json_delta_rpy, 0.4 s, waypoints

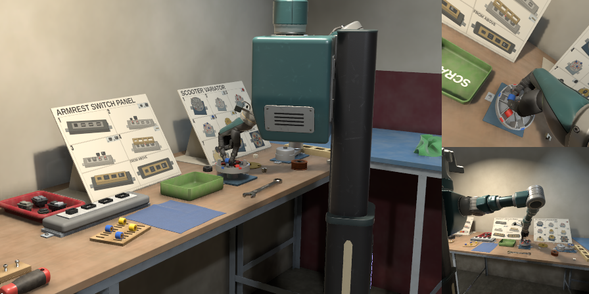R 313 -513 78, 3 14 -99, 93 -36 -2, 2, tips 15 35 124, 16 59 126, 7 45 65, -10 42 57, -22 41 52. Base. Camera -148 1330 515, 25 -95 -21, -97 -26 0

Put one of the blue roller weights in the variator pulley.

{"arm": {"position": {"x": 1.4, "y": 1.4, "z": -1.8}, "rotation": {"roll": -0.2, "pitch": -0.8, "yaw": 0.5}, "grip": 0.00, "thumb": {"thumb_x": 1.2, "thumb_y": 7.9, "thumb_z": -2.1}, "index": {"index_x": 1.1, "index_y": -8.2, "index_z": -2.4}, "middle": {"middle_x": 0.0, "middle_y": 0.1, "middle_z": 0.0}, "ring": {"ring_x": -0.1, "ring_y": 0.2, "ring_z": -0.3}, "little": {"little_x": 0.3, "little_y": 0.0, "little_z": 0.0}}}
